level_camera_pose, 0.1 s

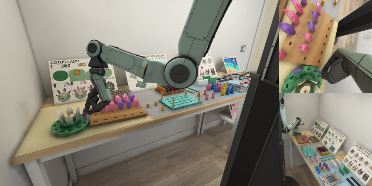R -227 273 509, -65 73 -20, 76 62 -20, 0, tips 19 46 148, 22 64 150, 8 54 76, -14 51 67. Base. Camera 357, -1 36 93, 100 2 0
R443568377435573480576562480000t500500500i500500500m500500500r500500500 B500500500

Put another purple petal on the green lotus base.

R443569377t501509497i501491497m500500501r500499500
